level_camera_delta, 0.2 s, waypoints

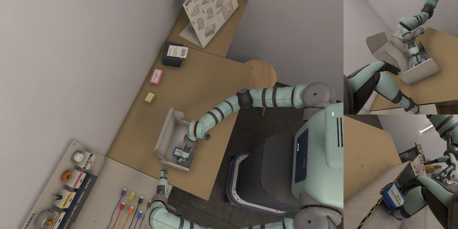R -34 1127 232, -32 94 11, -33 0 -94, 43, tips 12 10 104, 18 66 105, 3 66 105. L -103 1048 89, 8 96 27, 5 27 -96, 81, tips 12 10 103, 17 -89 104, 4 -89 105. Base. Camera 1977, -7 93 37, 100 8 0

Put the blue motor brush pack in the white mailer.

R501510500500500500485t501513498i500491499m500496499 L500500500500500500500t500500500i501501500m500500500 B500500500
